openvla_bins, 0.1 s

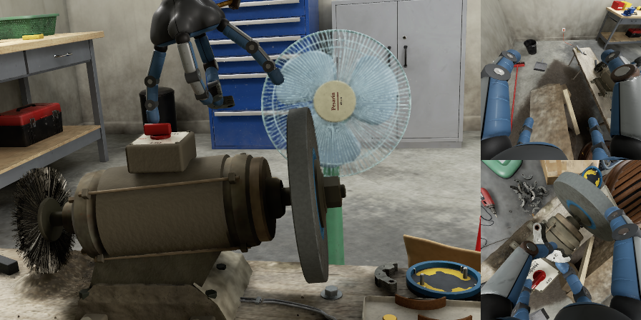R -48 -108 1000, 32 92 21, -16 27 -95, 11, tips 0 -24 182, 116 0 177, -9 7 170, -115 0 177. L -18 -245 144, -73 42 53, -8 -83 55, 195, tips 0 110 179, 110 0 179, 0 -110 179, -110 0 179. Base. Camera 528, -7 -96 -27

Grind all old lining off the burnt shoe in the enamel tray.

126 132 127 128 128 128 0 128 128 128 128 128 128 128 128 128 128 128 128 128 128 128 128 128 128 255 128 128 128 128 128 128 128 128 128 128 128 128 128 128 128
